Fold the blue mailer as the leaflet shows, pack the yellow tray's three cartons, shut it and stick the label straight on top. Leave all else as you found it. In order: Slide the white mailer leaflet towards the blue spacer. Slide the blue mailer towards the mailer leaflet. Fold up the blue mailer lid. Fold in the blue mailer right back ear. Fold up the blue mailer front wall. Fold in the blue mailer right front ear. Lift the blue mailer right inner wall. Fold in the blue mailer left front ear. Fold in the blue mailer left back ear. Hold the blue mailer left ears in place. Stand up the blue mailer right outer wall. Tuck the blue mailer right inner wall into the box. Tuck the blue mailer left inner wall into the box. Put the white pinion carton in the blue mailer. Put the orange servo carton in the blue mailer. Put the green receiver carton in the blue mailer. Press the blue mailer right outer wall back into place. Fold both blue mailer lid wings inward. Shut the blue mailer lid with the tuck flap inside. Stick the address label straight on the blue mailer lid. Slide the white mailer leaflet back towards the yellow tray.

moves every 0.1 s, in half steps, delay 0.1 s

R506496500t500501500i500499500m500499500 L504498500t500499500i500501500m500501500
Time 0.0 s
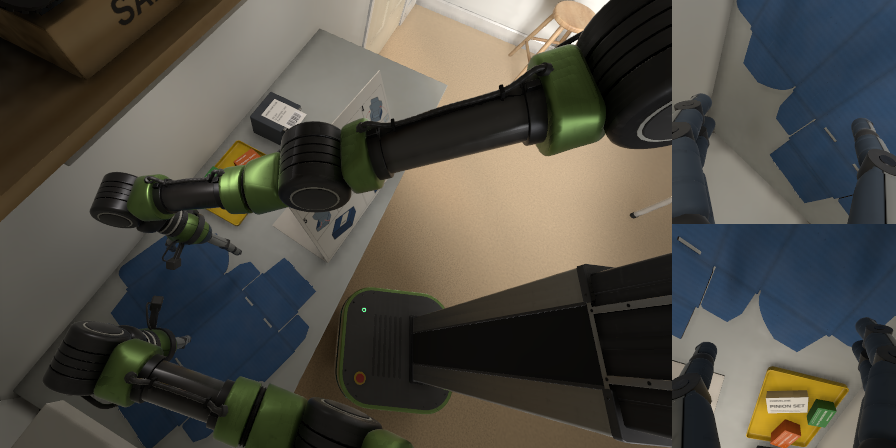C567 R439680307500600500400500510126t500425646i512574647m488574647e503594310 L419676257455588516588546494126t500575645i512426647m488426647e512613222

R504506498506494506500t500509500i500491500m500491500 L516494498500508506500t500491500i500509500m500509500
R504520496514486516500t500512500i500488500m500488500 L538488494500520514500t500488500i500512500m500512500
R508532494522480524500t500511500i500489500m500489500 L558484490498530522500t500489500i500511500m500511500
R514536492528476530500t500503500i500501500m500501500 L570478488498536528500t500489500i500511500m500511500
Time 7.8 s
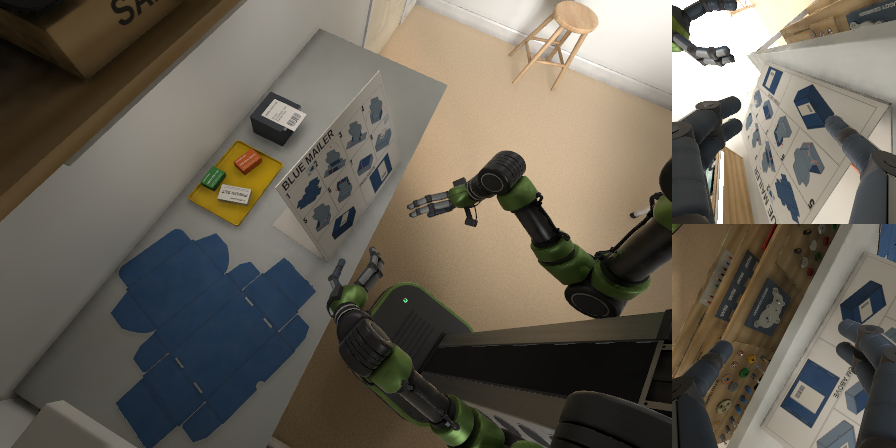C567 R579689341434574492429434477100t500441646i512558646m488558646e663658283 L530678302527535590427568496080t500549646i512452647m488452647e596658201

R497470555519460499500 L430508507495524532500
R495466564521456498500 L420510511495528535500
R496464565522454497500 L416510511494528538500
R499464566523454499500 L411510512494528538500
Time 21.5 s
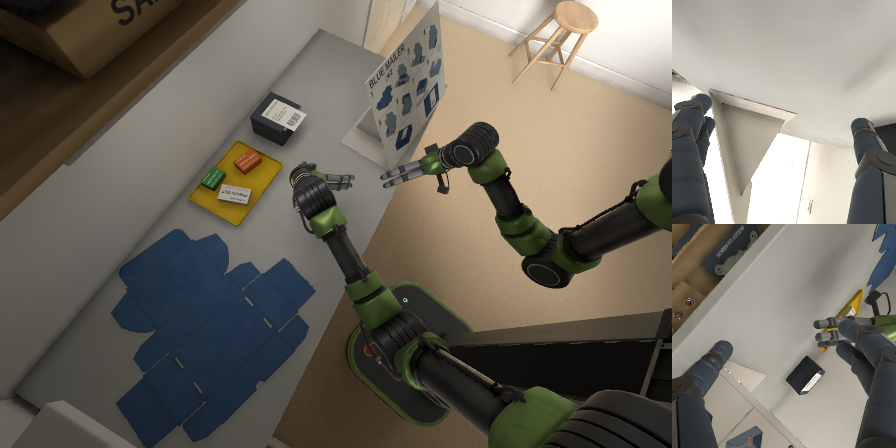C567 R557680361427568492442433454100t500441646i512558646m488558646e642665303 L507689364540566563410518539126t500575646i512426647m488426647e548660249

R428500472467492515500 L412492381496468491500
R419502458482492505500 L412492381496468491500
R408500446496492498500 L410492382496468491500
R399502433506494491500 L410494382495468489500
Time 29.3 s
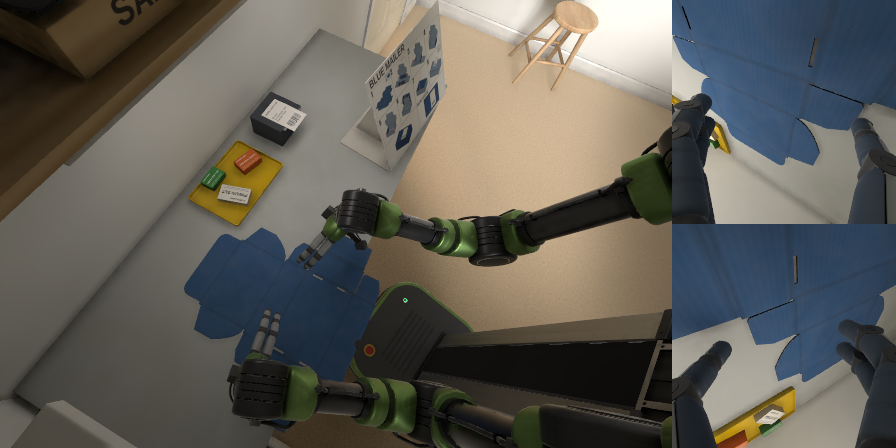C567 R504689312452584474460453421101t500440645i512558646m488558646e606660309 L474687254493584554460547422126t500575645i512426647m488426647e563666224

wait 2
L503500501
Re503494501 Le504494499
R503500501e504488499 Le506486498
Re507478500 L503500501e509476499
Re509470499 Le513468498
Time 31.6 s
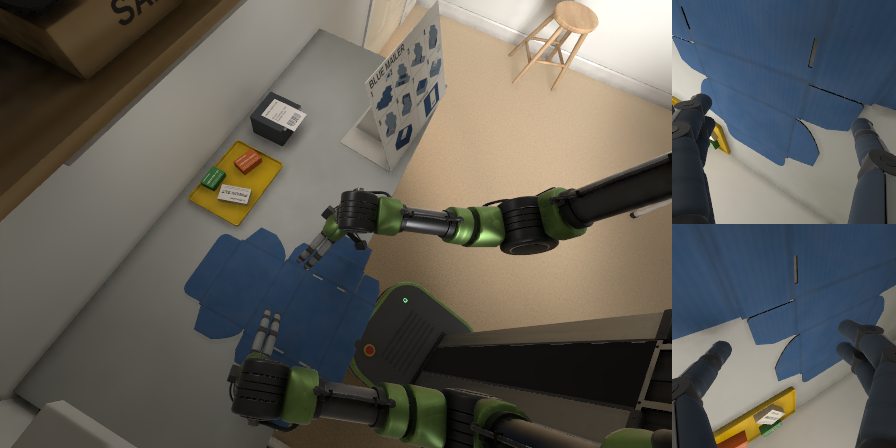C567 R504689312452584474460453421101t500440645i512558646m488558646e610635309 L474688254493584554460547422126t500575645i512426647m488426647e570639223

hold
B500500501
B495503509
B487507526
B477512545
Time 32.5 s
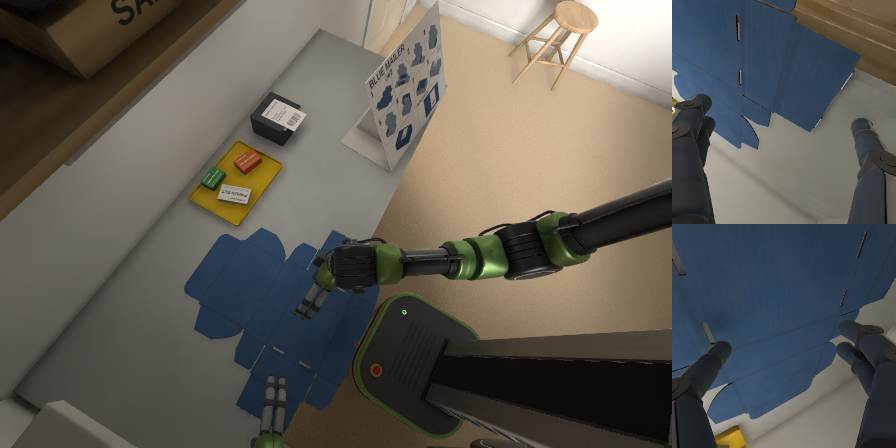C567 R502689275458584466475454415101t500440645i512558646m488558646e607635293 L484687212483584552475548416126t500575645i512426647m488426647e583639200

B492504518
hold
hold
hold
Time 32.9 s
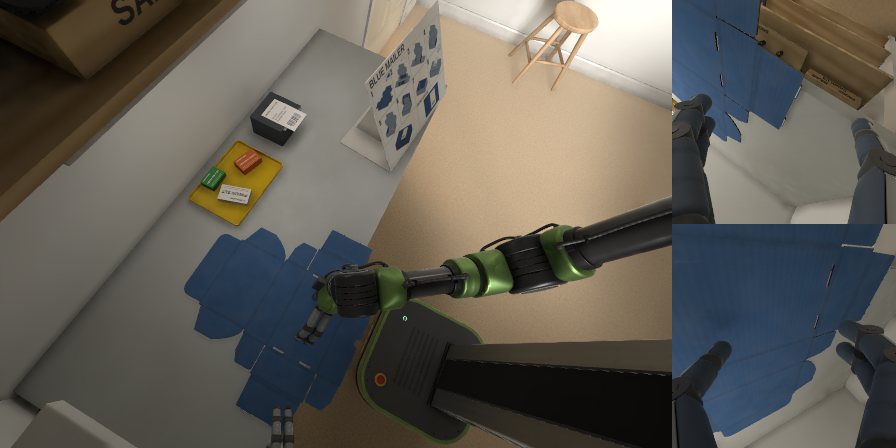C567 R502689271459584465478453414101t500440645i512558646m488558646e606635291 L485687207482584551478547415126t500575645i512426647m488426647e586639197

hold
hold
hold
hold
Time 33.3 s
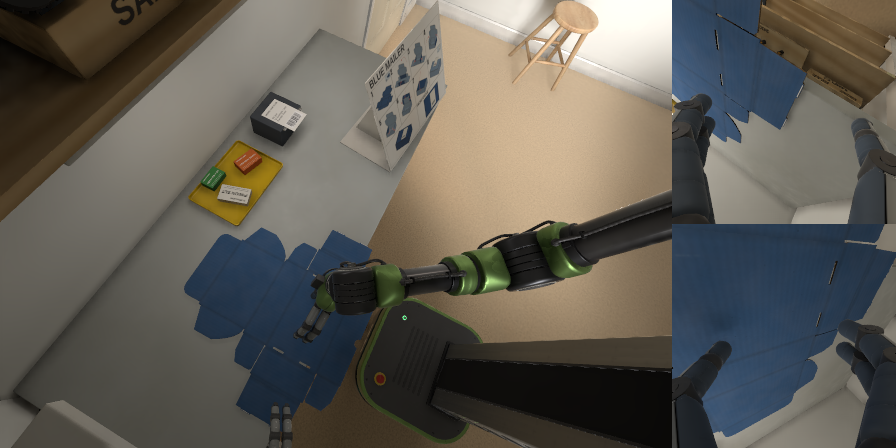C567 R502689270459584465478453414101t500440645i512558646m488558646e606635291 L485687207482584551478547415126t500575645i512426647m488426647e586639197

hold
hold
hold
hold
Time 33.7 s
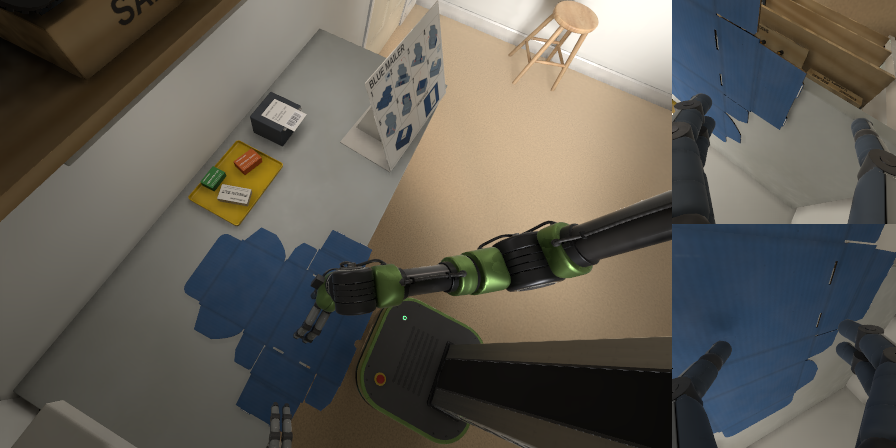C567 R502689271459584465478453414101t500440645i512558646m488558646e606635290 L485687207482584551478547415126t500575645i512426647m488426647e586639197

hold
hold
R500496532487498505500 L518504536496506512500
R500494565474498510500 L535508572494512522500
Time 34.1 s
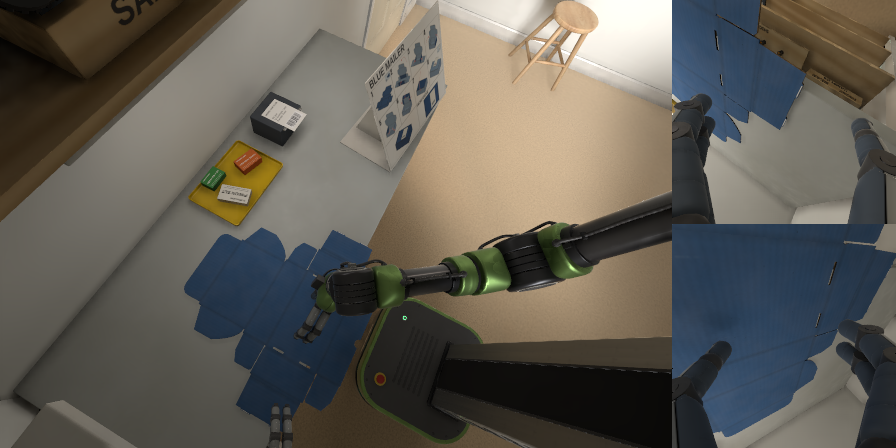C567 R502689270459584465478453414101t500440645i512558646m488558646e606635290 L485687207482584551478547415126t500575645i512426647m488426647e586639197

R501492594461496515500 L552514604491518532500
R501490607455496518500 L559512617491520536500
R502490609455496518500 L560514620491520538500
R499490608455496518500 L560514618492520540500
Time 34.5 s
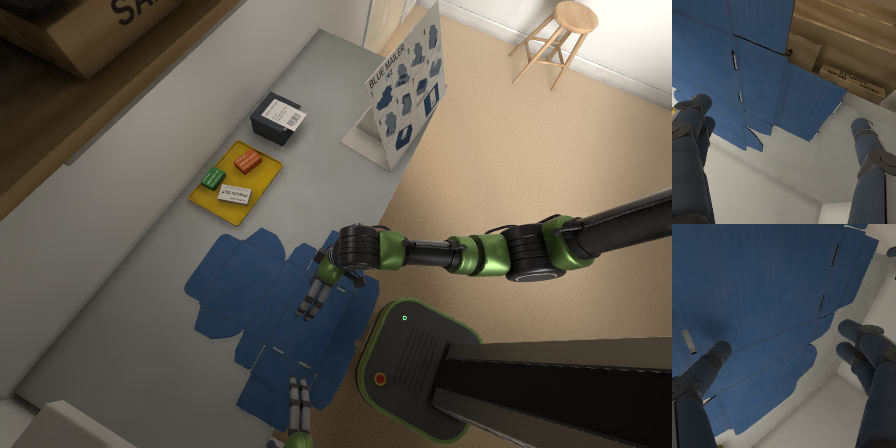C567 R502688283455573448483436425100t500440645i512558646m488558646e610636295 L492690222473583549464538415126t500575645i512426647m488426647e597638195

R497492607455496518500 L559516617494520539500
R496494605455496518500 L559516617494522539500
R496492605456496519500 L560516618493522537500
R499492606456496519500 L558516619491522538500
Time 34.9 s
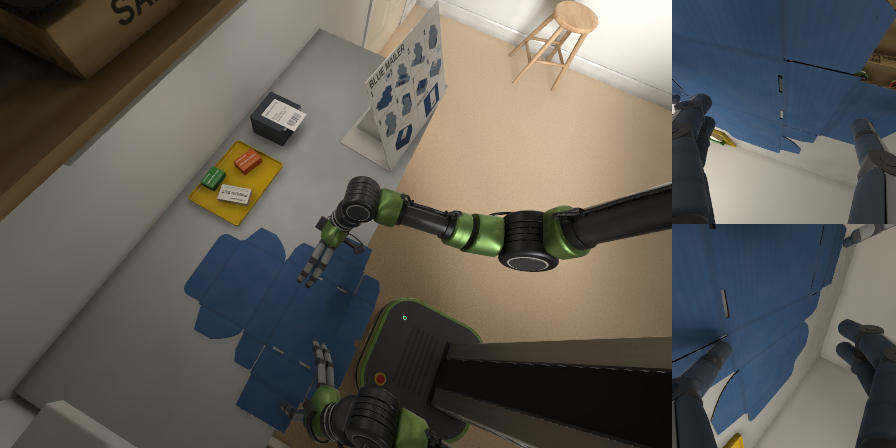C567 R501687299451554432491419442100t500440645i512558646m488558646e610636301 L500692240462579548448525418126t500575645i512426647m488426647e605636185

R499492606455496518500 L558516619491522538500
R499492606455496518500 L556514614493520537500
R497492607455496518500 L542508585496516527500
R497492600459496516500 L526504550
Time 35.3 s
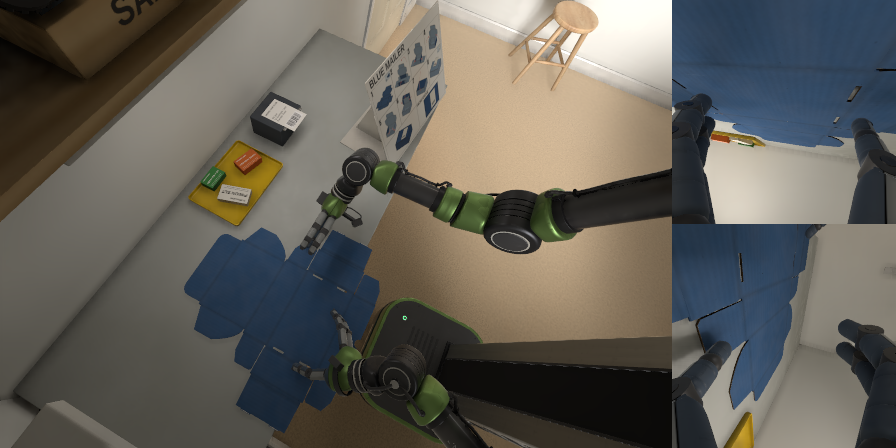C567 R500685317448528419502406466100t500440645i512558646m488558646e601632314 L509695259451572549435508424126t500575645i512426647m488426647e597636176

R499494574470498512500
R502494542
hold
hold
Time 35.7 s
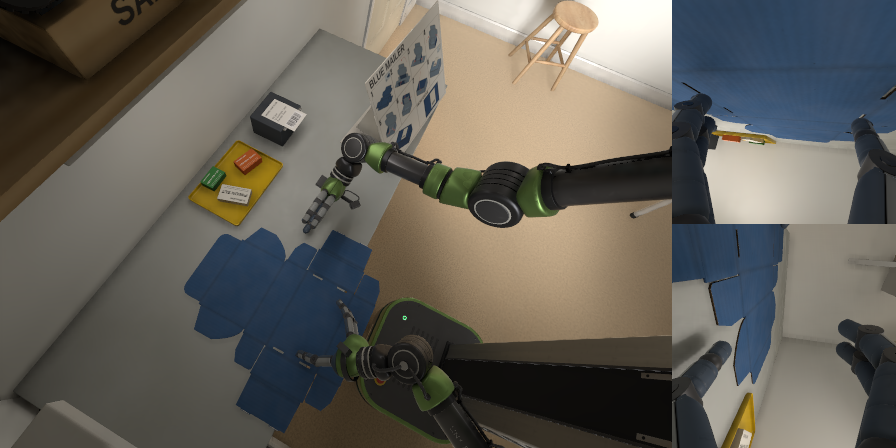C567 R500684326448514416507402479100t500440645i512558646m488558646e595627323 L511695262450571550434506425126t500575645i512426647m488426647e596636176

hold
hold
hold
hold
R501500497
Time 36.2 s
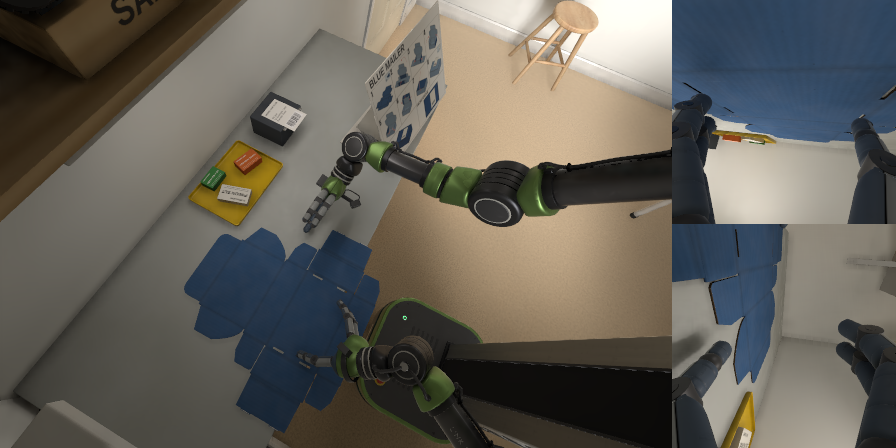C567 R500684326448514416507402479100t500440645i512558646m488558646e595627323 L511695262450571550434506425126t500575645i512426647m488426647e596636176

R500500496 L501500497
hold
hold
hold
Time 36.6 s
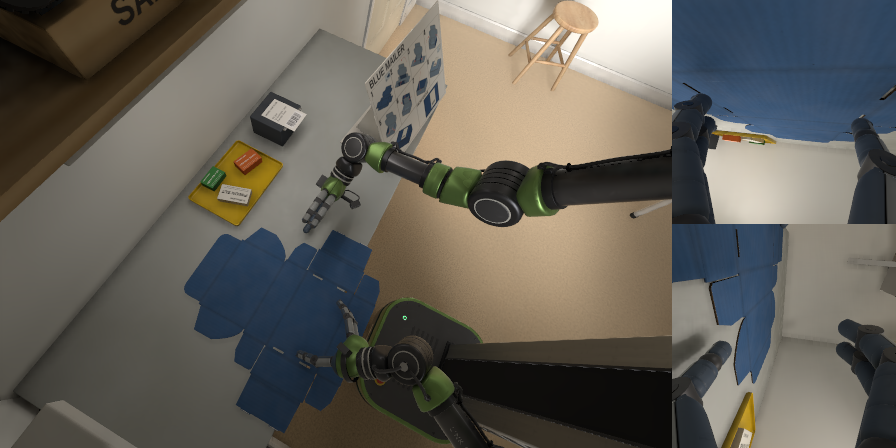C567 R500685326448514416507402479100t500440645i512558646m488558646e595627323 L511695262450571550434506425126t500575645i512426647m488426647e596636176

hold
R499498498 L499512498
L499524498
L499534498
L501538497501500502500
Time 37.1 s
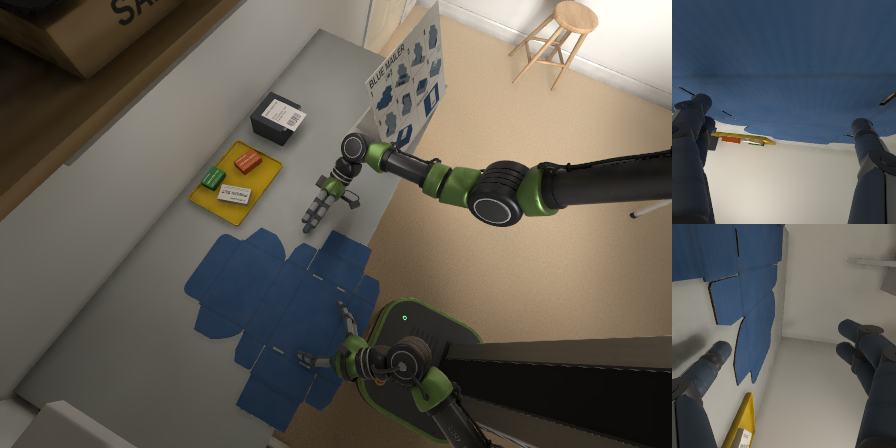C567 R499685326448514416507402479100t500440645i512558646m488558646e595627323 L510698262450571550434506425126t500575645i512426647m488426647e596636177

L503528497507500512500
L507518495512500525500
L509516494518500534500
L510516494518500540500
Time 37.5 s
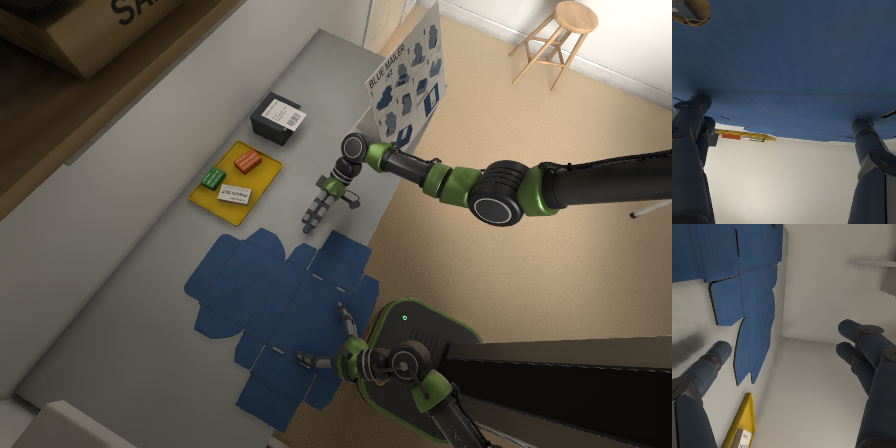C567 R500684326448514416507402479100t500440645i512558646m488558646e595627323 L510700262445564553434505425126t500575645i512426646m488426647e596636176

L510518494517500543500
R498500494 L509516494516500541500
R482498466 L507516497511500532500
R467498433 Li500502501
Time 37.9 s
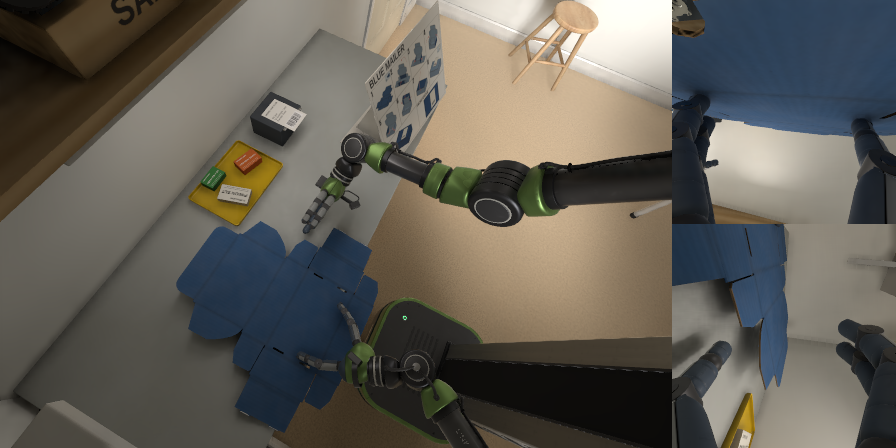C567 R499684325448514416507402479100t500440645i512558646m488558646e594627322 L511700261432543560433499425126t500575645i512425646m488426647e595635173

R453498407
R447500394
R446500390
R449500393 L500512500493498498500
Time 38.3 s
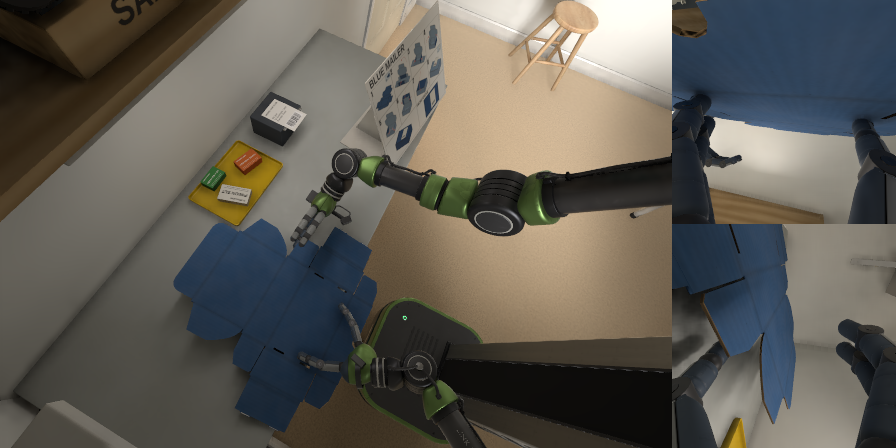C567 R493684312448514416507403479100t500440645i512558646m488558646e593627318 L512700261431539561433498426126t500575645i512426646m488426647e594635173

R463498422 L500502500487498490500
R478498455 L498490501483498479500i500502501
R492500480498500501500 L493484505483492472500t500499501
L488480513487484473500
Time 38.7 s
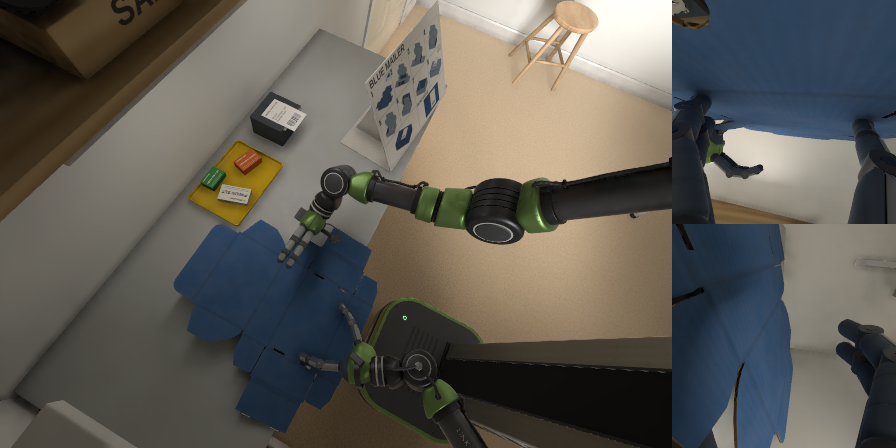C567 R486684301449514415507403479101t500440645i512558646m488558646e591628313 L511699261434549557434500425126t500576645i512427647m488426647e595635173

Rt500501500 L481480523494472479500i500501501
L477486528500464483500i500499500
L474490532501458487500
L474496532504458488500i500499499
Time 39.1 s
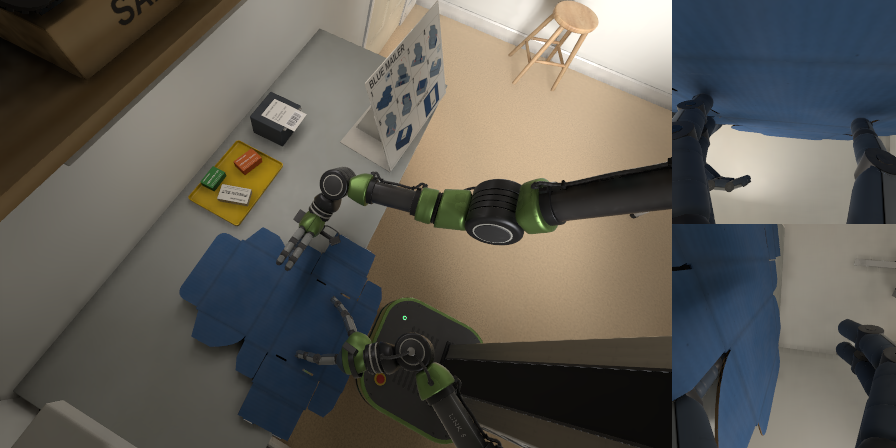C567 R486684300448514416508402479100t500441645i512558646m488558646e591628313 L508697264431557545447505415126t500575646i512427647m488426647e591637180

Rt500501501 L482514524503468492500
L490532513
L497534503
hold
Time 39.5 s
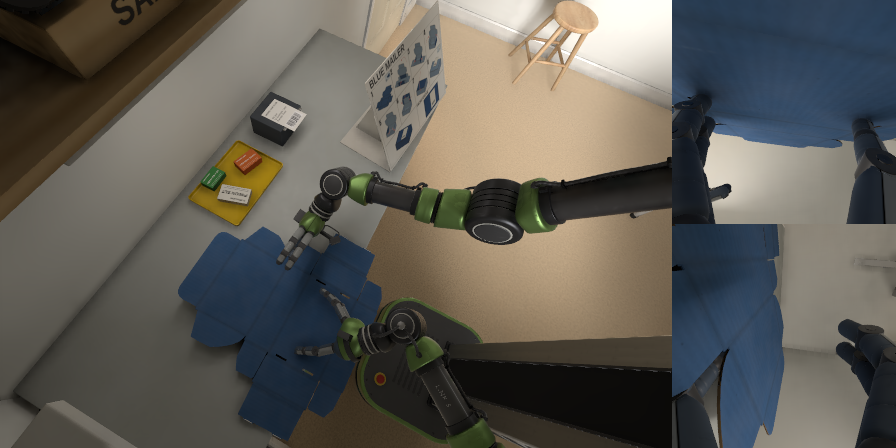C567 R486685300448514416508402480101t500440645i512558646m488558646e591628313 L505699268427558537460507409126t500576646i512426646m488426647e587639188

Lt500499500
hold
Rt500504500
Rt500505501 Lt500498500
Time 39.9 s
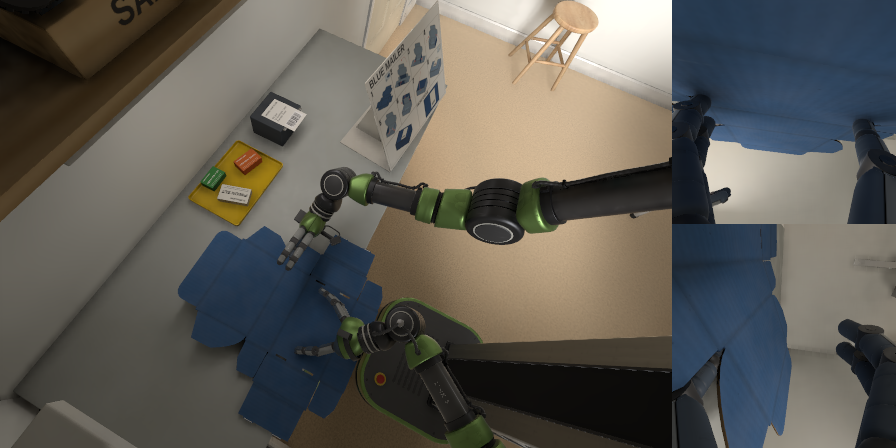C567 R487685300448513415508402480103t500438645i512558646m488558646e591627313 L505700268427558536460506409126t500576645i512426646m488426647e586639189

Rt500506501 Li500501501
hold
R504486494508498510500t500506501 L499514498t500498501
R513466480523496525500t500507501 L496514500500500496500
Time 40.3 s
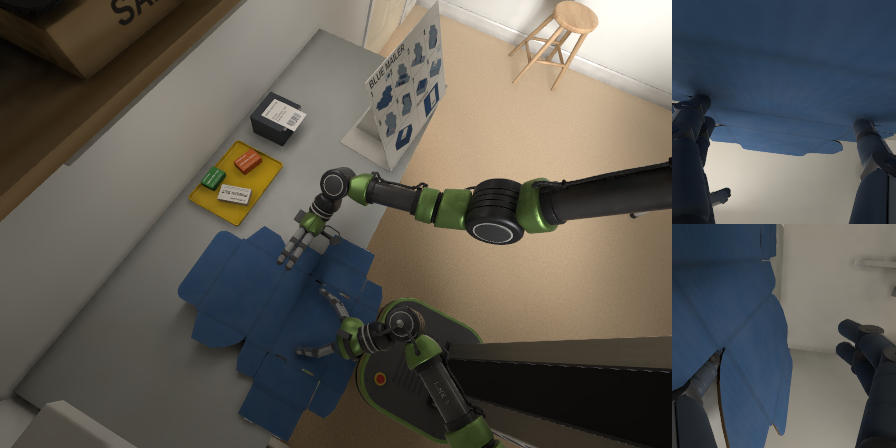C567 R487684300448513415508402479102t500439645i512558646m488558646e591628313 L505700268427558536460506409126t500576644i512426647m488426647e586639189

R526452468532494539500 L490514502t500497502
R539450463537494544500 L486514503501502497500
R550460463534492542500t500507501 L486516503
R555472465531492541500 Lt500495502
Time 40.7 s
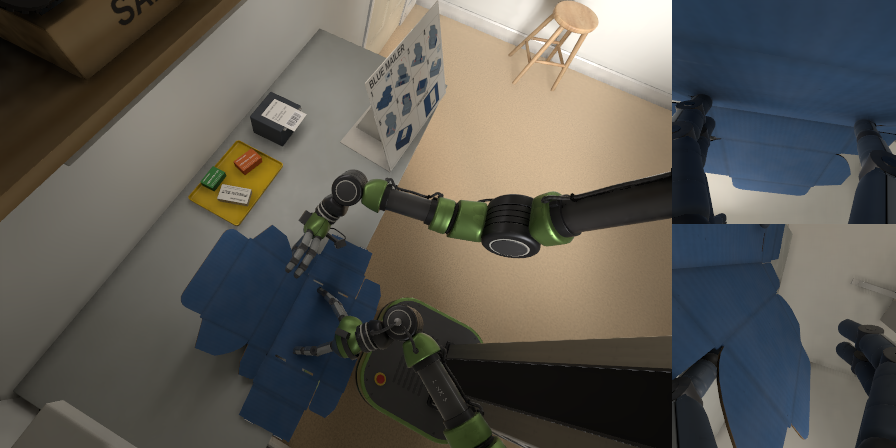C567 R492678295448518417528411464100t500440645i512558646m488558646e604634306 L503700268427558536460506408126t500578644i512426647m488426647e586639190

R558482466531492540500 L493514503
R561490465530490538500 L496514501501504497500t500494503
R563498464530490538500t500505501 Lt500494503
R563506464529490536500t500504501 Lt500493503
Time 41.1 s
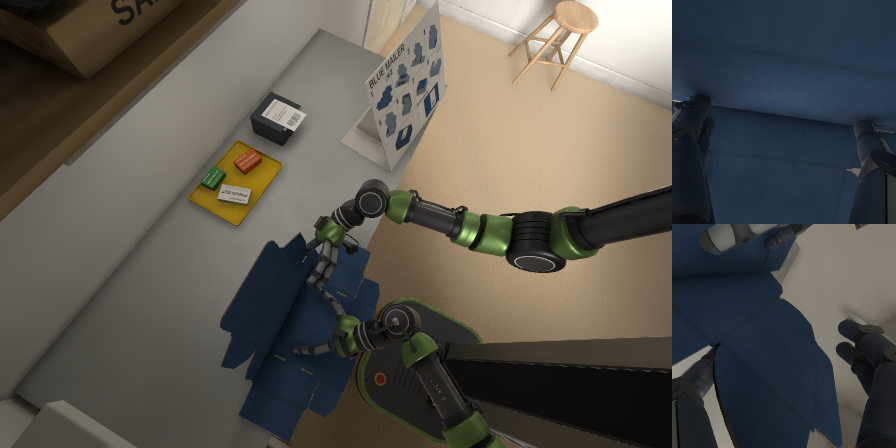C567 R501676290448521417547426452098t500442645i512558646m488558646e618638300 L503700269427558536460506409126t500577645i512426647m488426647e586639191

R564516466529490536500 L497514499
R562524467529490536500t500503501 Lt500493503
R560532468529488536500 Lt500493503i500502500
R559538470529488536500t500502500 Lt500492503
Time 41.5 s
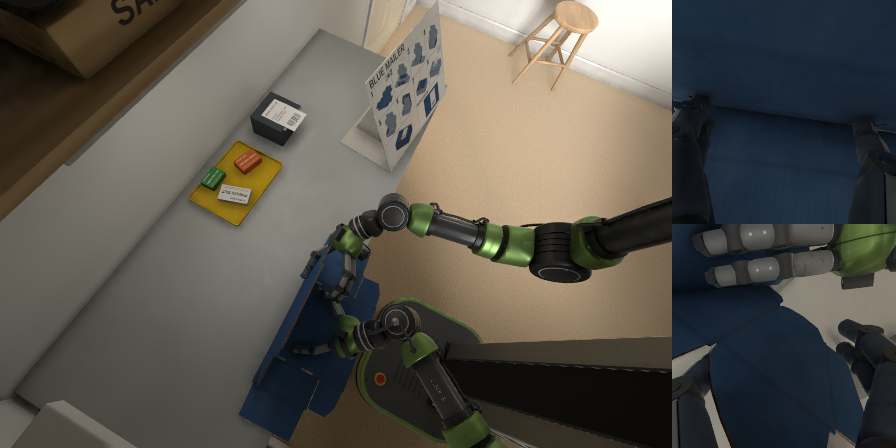C567 R510678286448524418563446445098t500443646i512558646m488558646e630639296 L503700269427558536460506409126t500577645i512425646m488426647e586639191

R554542472524490529500
R549540476t500501500
R536534482 Lt500492503
R523524489 Lt500492503i500504502
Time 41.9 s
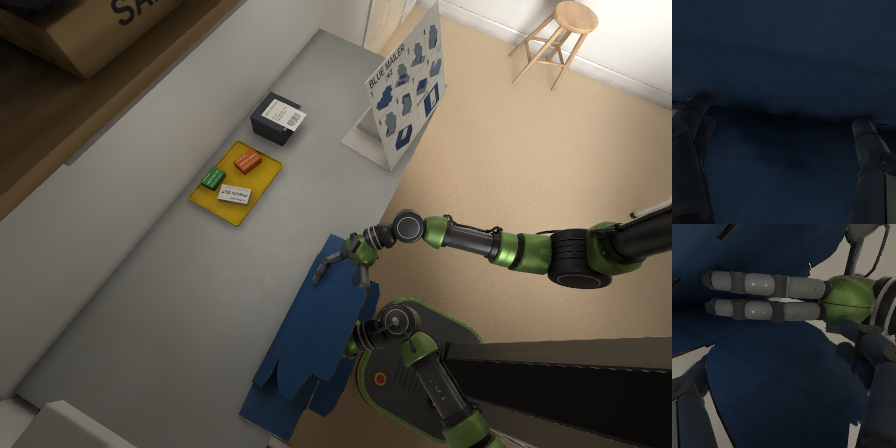C567 R517683282449526418572460443098t500443646i512558646m488558646e637639294 L503700268427558536460506409126t500576645i512425646m488426647e585639191

R510514494500500500500t500500501
hold
Lt500491503
Li500505502
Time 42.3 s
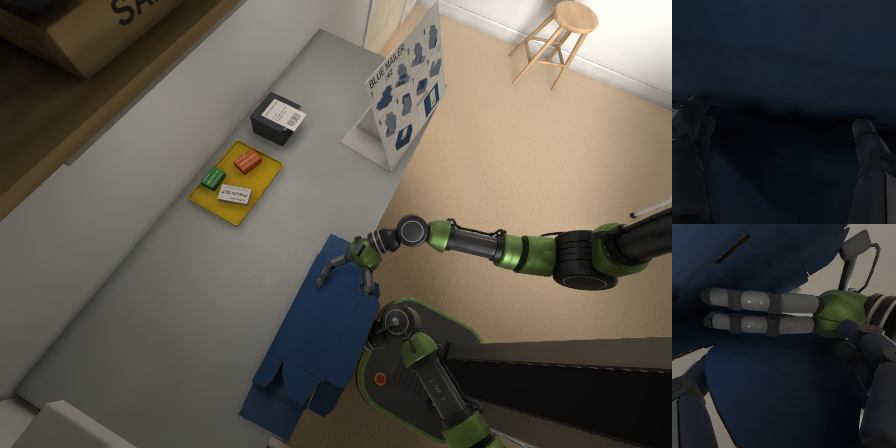C567 R519685281448526418572462442099t500441646i512558646m488558646e639639293 L503700268427558536460506409126t500576645i512425646m488426647e585639191

Rt500501500m500500501 Lt500491504
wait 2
Rt500500499 Lt500490504i500506503
R485492506494502491500
R458470519484504481500
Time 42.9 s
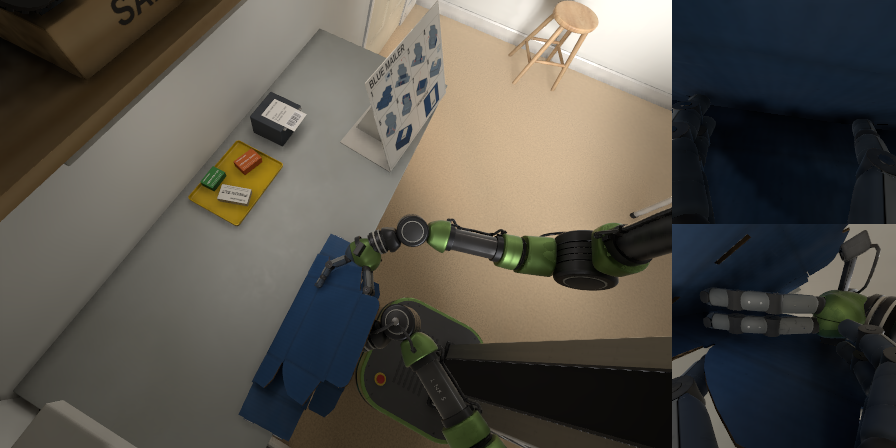C567 R519685281448526418572462442100t500441646i512558646m488558647e639639293 L503700268427558536460506409126t500576645i512425646m488426647e585639191

R433456531474510467500
R420452538467512459500
R419462540465514454500m500500499 Li500507502
R420474542462514453500
